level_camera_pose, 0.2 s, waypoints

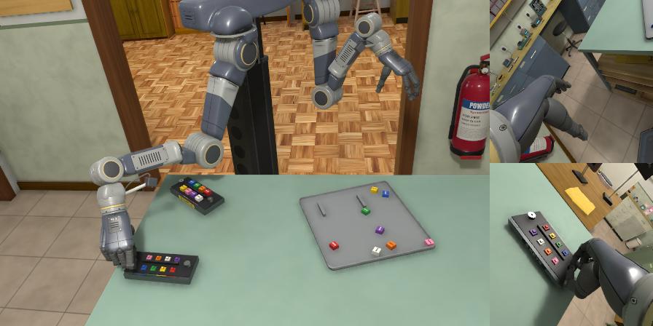R -373 752 731, 0 100 0, 18 0 -98, 3, tips 18 33 106, 18 59 108, 6 44 71, -10 40 63, -21 39 57. L 419 637 1274, 0 100 0, -73 0 69, 96, tips 15 12 123, 21 -106 124, 4 -106 125, -13 -107 122, -28 -104 102. Base. Camera 775, -7 55 83, 99 12 0
R407688433500600500518500402003t500500500i500500500m500500500r500500500l500500500 L605659568500600500427500569096t500500500i500500500m500500500r500500500l500500500 B500500500

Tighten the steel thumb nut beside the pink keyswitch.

R407688433500600500511500401000t501508497i502490495m500500498r500500498l501501498 B500499500
